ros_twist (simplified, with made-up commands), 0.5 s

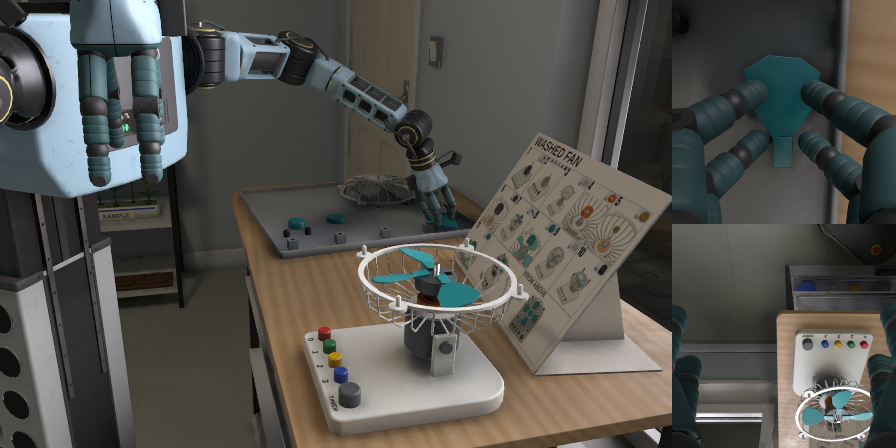R 342 -290 371, 0 0 -100, -57 82 0, 112, tips 19 -66 131, 19 66 131, -19 66 131, -19 -66 131. L 467 584 42, 28 23 -93, 63 -77 0, 19, tips 18 17 131, 19 -18 131, -19 -18 131, -19 18 131. Base. Camera 673 -687 483, -32 88 -34, 94 34 1

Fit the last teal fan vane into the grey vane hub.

right_twist: {linear: {x: 0.000, y: 0.000, z: 0.000}, angular: {x: 0.00, y: 0.00, z: 0.00}}
right_gripper: {position: 0.112}
right_thumb: {thumb_x: 0.000, thumb_y: 0.000, thumb_z: 0.000}
right_index: {index_x: 0.000, index_y: 0.000, index_z: 0.000}
right_middle: {middle_x: 0.000, middle_y: 0.000, middle_z: 0.000}
right_ring: {ring_x: 0.000, ring_y: 0.000, ring_z: 0.000}
left_twist: {linear: {x: -0.002, y: 0.000, z: 0.001}, angular: {x: 0.01, y: 0.01, z: 0.00}}
left_gripper: {position: 0.003}
left_thumb: {thumb_x: 0.000, thumb_y: -0.017, thumb_z: 0.000}
left_index: {index_x: 0.000, index_y: 0.016, index_z: 0.001}
left_middle: {middle_x: 0.000, middle_y: 0.006, middle_z: 0.000}
left_ring: {ring_x: 0.000, ring_y: -0.008, ring_z: 0.000}
cmd_vel: {linear: {x: 0.000, y: 0.000}, angular: {z: 0.000}}
